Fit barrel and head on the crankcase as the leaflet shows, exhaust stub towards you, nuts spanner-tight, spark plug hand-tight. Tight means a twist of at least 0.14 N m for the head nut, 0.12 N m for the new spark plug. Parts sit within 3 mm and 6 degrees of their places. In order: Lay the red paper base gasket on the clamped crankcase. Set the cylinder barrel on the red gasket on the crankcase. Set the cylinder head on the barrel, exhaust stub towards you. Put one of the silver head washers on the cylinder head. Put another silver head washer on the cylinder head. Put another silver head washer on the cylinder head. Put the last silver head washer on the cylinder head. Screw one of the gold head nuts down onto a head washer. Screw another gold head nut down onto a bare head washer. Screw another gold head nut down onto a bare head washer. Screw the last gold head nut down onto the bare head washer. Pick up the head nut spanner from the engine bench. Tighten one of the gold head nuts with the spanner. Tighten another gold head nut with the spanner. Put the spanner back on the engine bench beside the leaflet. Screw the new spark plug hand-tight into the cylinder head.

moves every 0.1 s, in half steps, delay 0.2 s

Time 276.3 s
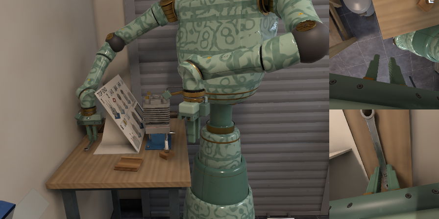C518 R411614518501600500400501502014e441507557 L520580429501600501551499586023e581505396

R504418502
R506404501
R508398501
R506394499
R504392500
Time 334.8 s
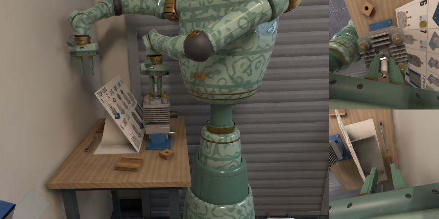C518 R414539521500600500400500502029e441464585 L489561508501600500418500557020e525508446

L498500498498612502500
L498500498500612502500e507516507
L498500498500612500500
L498500500498612502500
L498500500498614502500e507514507
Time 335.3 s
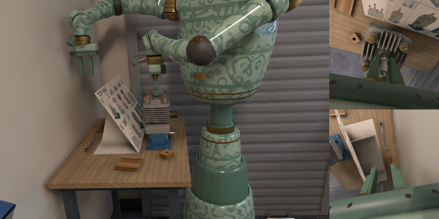C518 R414539521501600500400501502029e441463585 L489561508501600500508500600020e527512447

L498500500500612500500
L498500500500612500500
L498500500498612500500e508512509
L498500500498604500500
L498500500500564500500
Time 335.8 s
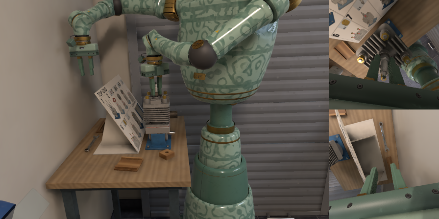C518 R414539521500600500400500502029e441464585 L489561508500600500591500542020e529515449

L500500500500522500500
hold
hold
hold
L500500502500500500510
L500500502500500500509
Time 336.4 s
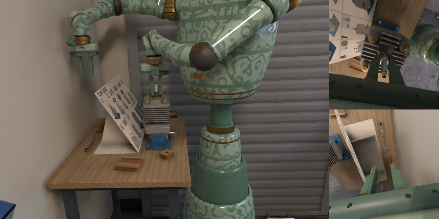C518 R414539521501600500400501502029e441463585 L489561508500600500600500504020e530517450

L500500500500492500500
L500498500500454500500
L502498500500412502500
L502498500500392502500e495494495
L500500500500386500500
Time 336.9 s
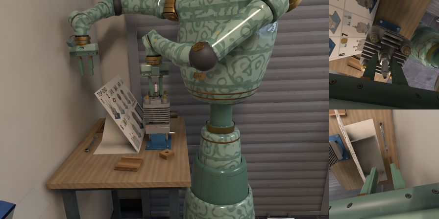C518 R414539521501600500400501502029e441463585 L488562508501600500598499518029e529516450

L500500502502388500500
L500498500500390500500e495490495
L502498500500388500500
L502500500500388500500
L500500500500388500500
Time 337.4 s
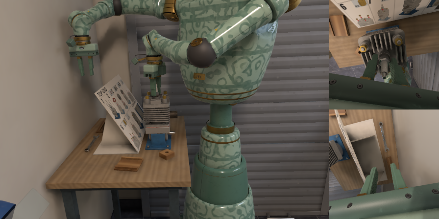C518 R414539521501600500400500502029e441464585 L488561508500600500535500594029e528513448

L500500500500388500500e497490496
L500498502502388502500
L502498500500388502500
L502500500500388500500
L500500500502390500500e495490497
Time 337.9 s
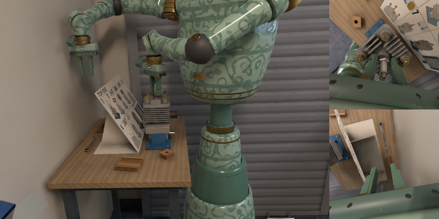C518 R414539521501600500400501502029e441463585 L488562508500600500437500578029e526510447

L500498500502388500500
L502498500502388500500
L502500500500388500500e493488497
L500500500500388500500
L500498500500388500500
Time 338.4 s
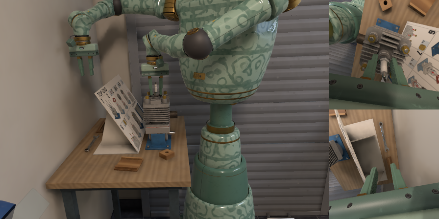C518 R414539521501600500400501502029e441463585 L488561508500600500401500484029e524506445

L500498500502396500500
L502500500502434500500
L502500500500476500500
hold
hold
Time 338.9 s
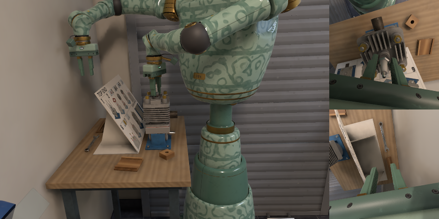C518 R414539521501600500400501502029e441464585 L488562508500600500452500412029e523502444

L500498500500500500487
hold
L502500500
hold
L502500500500508500500
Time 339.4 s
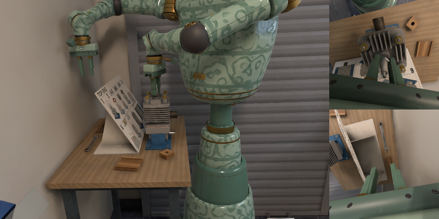C518 R414539521501600500400501502029e441464585 L488561508500600500454500411020e522502445

L502500500500548500500e507514503
L502500500500588500500
L502500500500606500500
L500500500500610498500e507518505
L500500498498612500500
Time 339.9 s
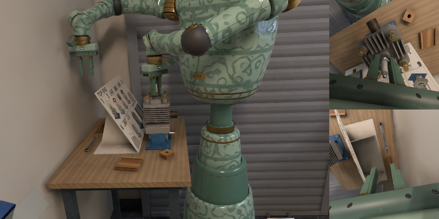C518 R414539521501600500400501502029e441463585 L488561508500600500426500432020e524504445

L500500498498612500500
L500500498498612500500
L500500498498612500500e507516505
L500500498498612500500
L500500498498612500500
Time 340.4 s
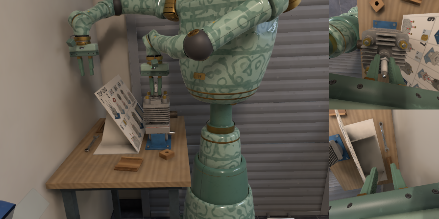C518 R414539521500600500400500502029e441463585 L489562508500600500404500529020e525508446

L500500498498612500500
L498500498498612500500e509516507
L498500498498610500500
L498500498500610502500
L498500500500612502500
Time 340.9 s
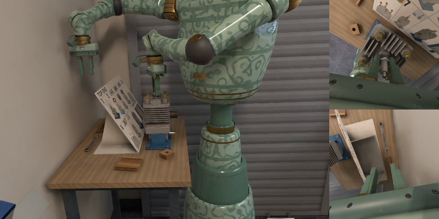C518 R414539521500600500400500502029e441464585 L489562508501600500478500598020e527512447

L498500500498612500500e507512507
L498500500498612500500
L498500500500612502500
L498500500500612502500
L498500500498606500500e507512507
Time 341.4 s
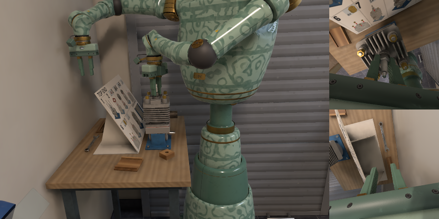C518 R414539521500600500400500502029e441464585 L489562508501600500573500568020e529515449

L500500500500566500500
L500500500500524502510
L500500500500504502509
hold
hold
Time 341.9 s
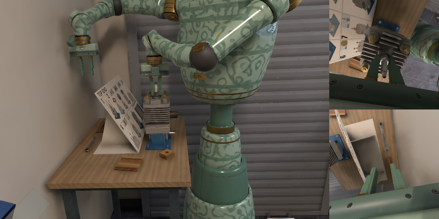C518 R414539521501600500400501502029e441464585 L489562508500600500600500504020e530517450

L500498502500492500500
L500498502500454500500
L500500500500412500500
L502500500500392500500e495492495
L502498500500388500500
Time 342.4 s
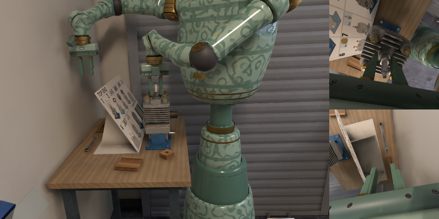C518 R414539521501600500400501502029e441464585 L488562508500600500598500518029e529516450

L502498500500388500500
L500500500500388500500e495490495
L500500500502386502500
L500500502502388502500
L502498500500390500500e495488497
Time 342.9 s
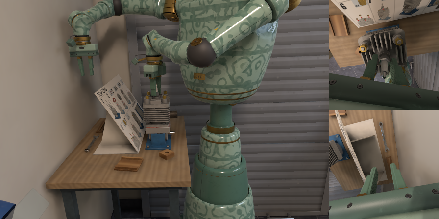C518 R414539521501600500400501502029e441464585 L488562508500600500535500594029e528513448

L502498500500388498500
L500500500500388500500
L500500500500388500500
L500498500502388500500e495492497
L502498500502388500500
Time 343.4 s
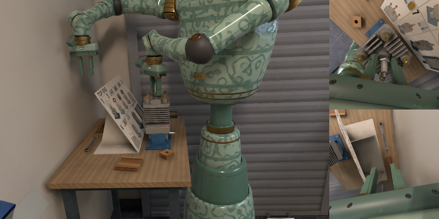C518 R414539521501600500400501502029e441463585 L488562508500600500437500577029e526510447

L502500500500386500500
L500500500500388500500
L500498502500388500500e494488499
L502498502500388500500
L502500500500388500500
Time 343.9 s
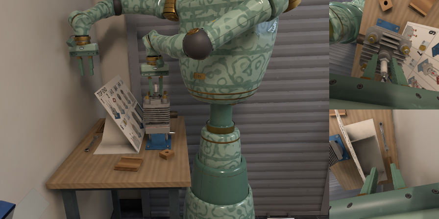C518 R414539521501600500400501502029e441463585 L488562508500600500401500484029e524506445

L500500500500396500500
L500498500502434500500
L502498500502476500500
L502500500500496500500
hold
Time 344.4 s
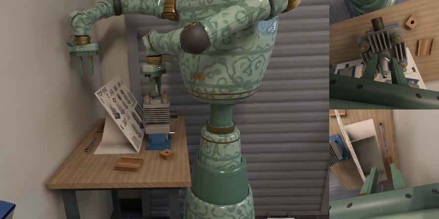C518 R414539521501600500400501502029e441464585 L488562508500600500452500412029e523502445

hold
L500498500500502500487
hold
hold
hold
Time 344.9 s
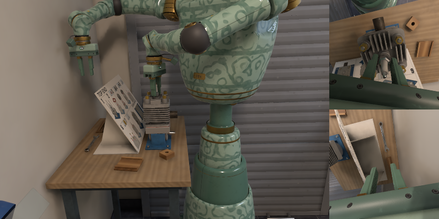C518 R414539521501600500400501502029e441464585 L488562508500600500453500412027e523502445

L502500500500506500500e504508499
L502500500500546500500e506514501
L502500500500588500500
L502500500500608500500
L502500500500612500500
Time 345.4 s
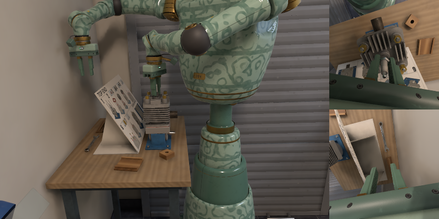C518 R414539521501600500400501502029e441464585 L488562508500600500441500419020e523504445

L500500498500612500500e509518505
L500500498498612500500
L500500498498612500500
L500500498500612500500
L500500498500612500500e507518505
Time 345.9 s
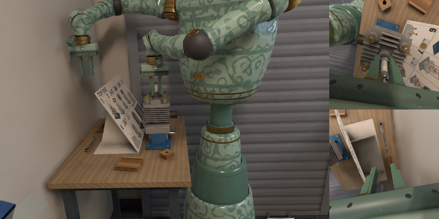C518 R414539521501600500400501502029e441463585 L489562508500600500400500508020e525507446

L500500498498612500500
L498500498498614500500
L498500498498612500500
L498500498498612502500e509514507
L498500498500606502500
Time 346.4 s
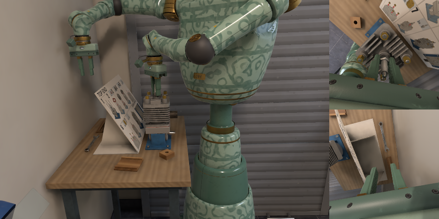C518 R414539521500600500400500502029e441464585 L489562508501600500458500591020e526511447

L498500500498582500500
L498500500498552502500
L498500500500540502500
L498500500500538500500
L498500500500538502500e505510503
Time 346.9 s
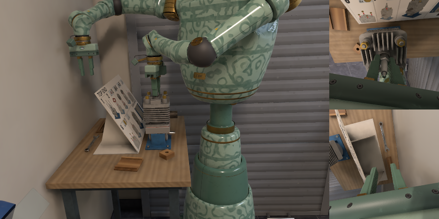C518 R414539521501600500400500502029e441463585 L489562508501600500538500593020e528513448

L498500500500542502500
L498500500500566500500
L498500500500594500500
L498500500500608502500e507512507
L498500500500606500500
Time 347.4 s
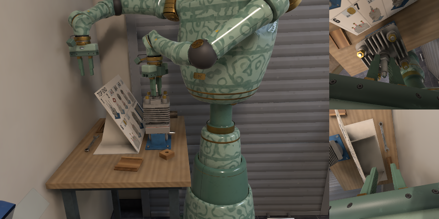C518 R414539521500600500400500502029e441463585 L489562508501600500574500567020e529515449

L498500500500566500500
L500500500500524502510
L500500500500504500509
hold
L500498502
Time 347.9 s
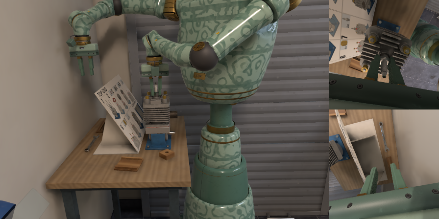C518 R414539521500600500400500502029e441463585 L489562508500600500600500504022e530516449

L500498502500492502500
L500498502500454502500
L502500500500412500500e498496498
L502500500500392500500
L500500500500388500500
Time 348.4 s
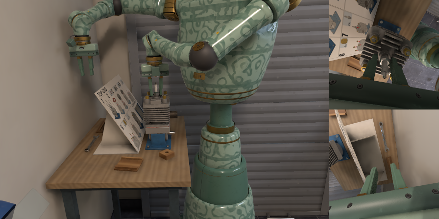C518 R414539521501600500400501502029e441463585 L488562508500600500598500518029e529516449

L500498500500388500500e495492495
L502498500502390500500
L502498500500388500500
L500500500500386500500
L500500502500388500500e495492497
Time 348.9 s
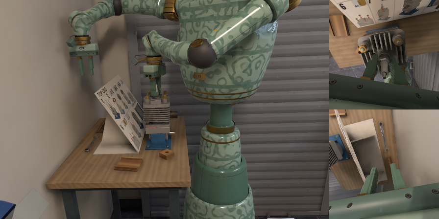C518 R414539521501600500400501502029e441464585 L488562508500600500536500593029e528514448

L500498500500388500500
L502498500500388500500
L502500500500388502500e495488495
L502500500500388500500
L500498500502388500500
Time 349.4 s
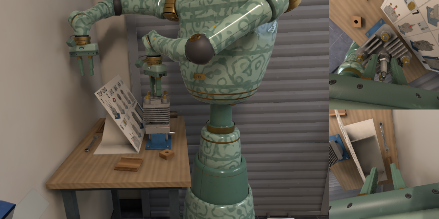C518 R414539521501600500400501502029e441464585 L488562508500600500436500577029e526510447

L500498502502388500500e495490497
L502500500500390500500
L502500500500388500500
L500498500500388500500
L500500500500388500500e496488499
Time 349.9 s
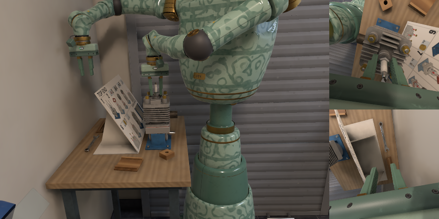C518 R414539521501600500400501502029e441463585 L488562508500600500401500484029e525507446

L500500500502394500500
L502500502502434500500
L502498500500476500500
hold
hold
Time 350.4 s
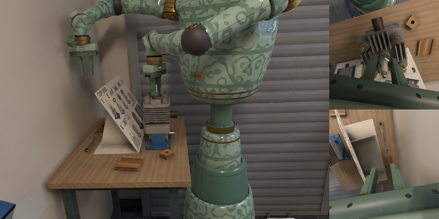C518 R414539521501600500400501502029e441463585 L488562508500600500452500412029e523503445

L500500500500502500487
hold
hold
hold
L502500500500508500500
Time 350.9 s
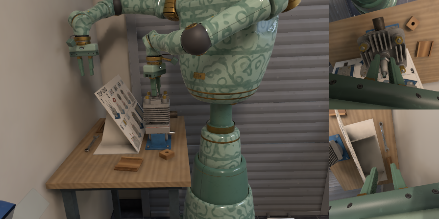C518 R414539521501600500400501502029e441463585 L488562508500600500453500412020e523503445

L502500500500546500500
L502500500500588500500
L500500500500606500500e509520503
L500500500498612500500
L500500500498612500500
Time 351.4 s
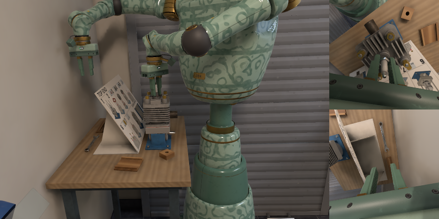C518 R414539521501600500400501502029e441463585 L488562508500600500420500440020e524504445

L500500498500612500500
L500500498500612500500e509518505
L500500498498606500500
L500500498498582500500
L500500498498554500500
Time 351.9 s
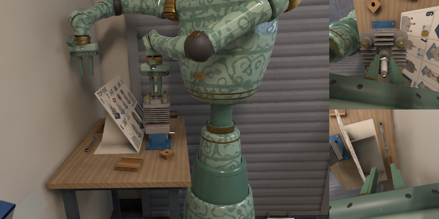C518 R414539521501600500400500502029e441463585 L489562508500600500408500538020e525508446

L500500498498540500500
L500500498498538500500
L500500498498538500500
L498500498498542500500
L498500498498568500500e505512505
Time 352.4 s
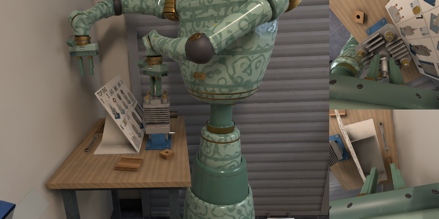C518 R414539521501600500400501502029e441463585 L489562508501600500436500577020e526510447

L498500498498594502500
L498500498498610502500
L498500498498610500500
L498500500498614502500e507514507
L498500500500614502500
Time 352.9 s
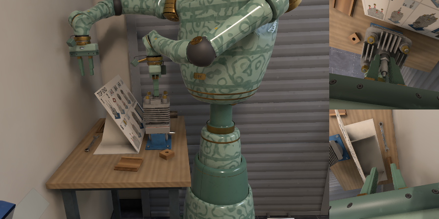C518 R414539521500600500400500502029e441464585 L489562508501600500508500600020e527512447

L498500500500612500500
L498500500498610502500e507512507
L498500500500612502500
L498500500500604500500
L500500500500566500500
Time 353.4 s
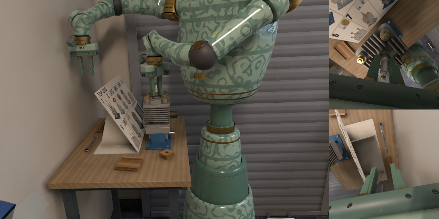C518 R414539521500600500400500502029e441464585 L489562508500600500591500542020e529515449

L500500500500524500510
L500500500500504500509
L500500502500492502500
L502498502500454502500e500500502
L502498500500412500500
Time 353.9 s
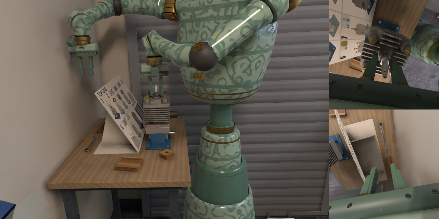C518 R414539521501600500400501502029e441464585 L488562508500600500600500504029e529516449

L500500500500392500500
L500500500500388500500e495492497
L500498500500388500500
L502498500502388500500
L502500502502388500500
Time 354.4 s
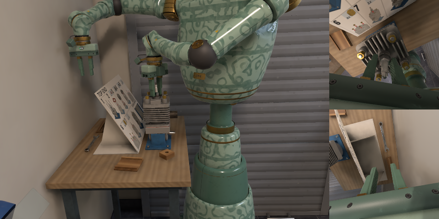C518 R414539521501600500400501502029e441463585 L488562508500600500562500578029e529515449

L500500500500388500500e495492497
L500500500500388500500
L502498500500388500500
L502498500500388500500
L500500500500390500500e495492497
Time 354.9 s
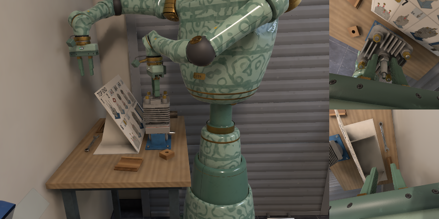C518 R414539521501600500400501502029e441463585 L488562508500600500463500593029e527512447

L500500500500388500500
L502498502500388500500
L502498502500388500500e495488497
L500500500500388500500
L500500500502388500500
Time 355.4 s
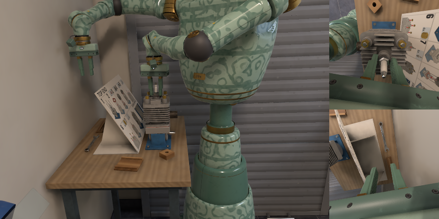C518 R414539521501600500400501502029e441464585 L488562508500600500401500515029e525508446

L500498500502388502500
L502498500500386500500e495488497
L502500500500396500500
L500500500500436500500
L500500500500476500500
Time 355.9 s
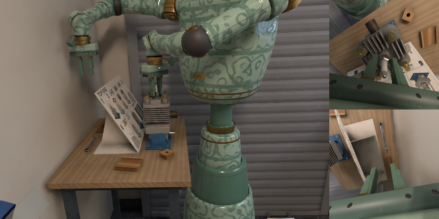C518 R414539521501600500400501502029e441463585 L488562508500600500437500422029e524505445

hold
L502498500
L502498500500500500487
hold
hold
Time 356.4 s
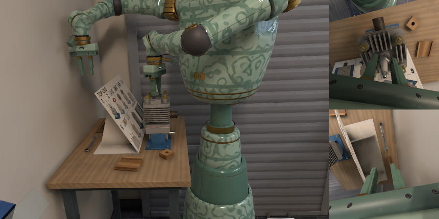C518 R414539521501600500400501502029e441463585 L488562508500600500453500411029e523504445

hold
L500500500500508500500
L500500500500544500500
L500500500500584500500
L500500500500602500500e509518503
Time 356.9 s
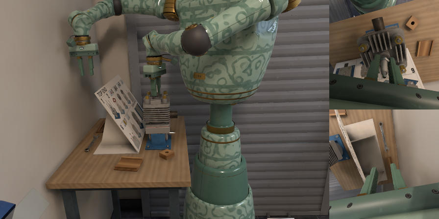C518 R414539521501600500400501502029e441463585 L488562508500600500448500415020e523504445

L500500500500606500500
L500500500500606500500
L500500500500606500500
L500500498498606500500e507516505
L500500498498606500500
